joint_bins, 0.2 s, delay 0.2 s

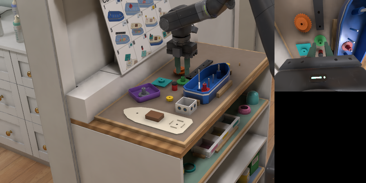R joints 15 40 75 0 66 83, 568 -205 72, 0 0 -100, -99 14 0, 28. Torso joints 366. Base. Camera -49 1303 857, 43 -77 -47, -89 -44 -8

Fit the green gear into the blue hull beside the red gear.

128 129 129 128 126 128 64 128 128 128 128
